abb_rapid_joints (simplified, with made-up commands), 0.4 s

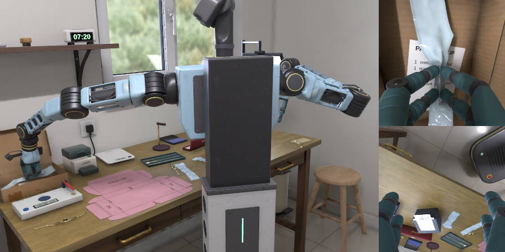R joints -7 70 23 134 -95 101 67, 363 -317 250, 17 14 -98, -87 49 -8, 112, tips 19 -66 131, 19 66 131, -19 66 131, -19 -66 131. L joints 49 82 -83 42 -61 45 -15, 360 763 59, 28 18 -94, 78 53 34, 0, tips 17 5 132, 19 -10 131, -19 -11 131, -19 4 130. Torso joints 691. Base. Camera -1059 274 584, 96 -13 -25, -14 -99 -3
T_ROB_R: MoveAbsJ [-7.3,69.9,22.6,134.0,-94.6,101.3,67.0], v10, fine, tool0;
T_ROB_R: g_MoveTo 111.7;
T_ROB_R: Set_thumb [18.6,-66.0,131.1];
T_ROB_R: Set_index [18.6,66.0,131.1];
T_ROB_R: Set_middle [-18.6,66.0,131.1];
T_ROB_R: Set_ring [-18.6,-65.9,131.1];
T_ROB_L: MoveAbsJ [49.4,82.4,-83.4,42.3,-61.0,45.0,-15.2], v10, fine, tool0;
T_ROB_L: g_MoveTo 0.0;
T_ROB_L: Set_thumb [17.5,4.8,131.5];
T_ROB_L: Set_index [18.6,-10.5,131.5];
T_ROB_L: Set_middle [-18.6,-10.9,130.6];
T_ROB_L: Set_ring [-18.6,4.1,130.5];
Set_torso [691.1];
Set_base [0.0,0.0,0.0];

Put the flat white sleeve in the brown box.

T_ROB_R: MoveAbsJ [-7.3,69.8,22.6,134.1,-94.6,101.3,67.0], v10, fine, tool0;
T_ROB_R: Set_thumb [18.6,-65.8,131.2];
T_ROB_R: Set_index [18.6,65.7,131.2];
T_ROB_R: Set_middle [-18.6,65.7,131.2];
T_ROB_R: Set_ring [-18.6,-65.7,131.2];
T_ROB_L: MoveAbsJ [47.4,77.5,-83.4,35.8,-58.1,43.8,-18.6], v80, fine, tool0;
T_ROB_L: Set_thumb [18.5,-13.6,122.2];
T_ROB_L: Set_index [18.6,15.8,117.2];
T_ROB_L: Set_middle [-18.6,12.4,117.9];
T_ROB_L: Set_ring [-18.6,-17.2,117.2];
